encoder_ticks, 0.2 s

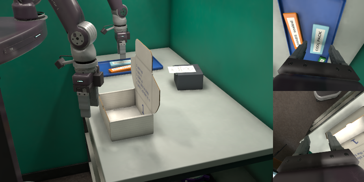R joints 0 29 40 85 0 27 -1, 449 -187 142, -1 0 -100, -2 100 0, 60. L joints 51 54 24 77 -1 25 -24, 335 528 65, -1 0 -100, -44 90 0, 74. Torso joints 824. Base. Camera 796 -954 585, -23 87 -43, 97 24 -4
2047,2372,2506,3011,2046,2355,2040,60,2626,2661,2324,2924,2040,2335,1770,74,824,0,0,2048

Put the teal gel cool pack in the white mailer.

2046,2372,2507,3011,2046,2355,2041,60,2627,2658,2326,2926,2045,2331,1765,74,824,0,0,2048
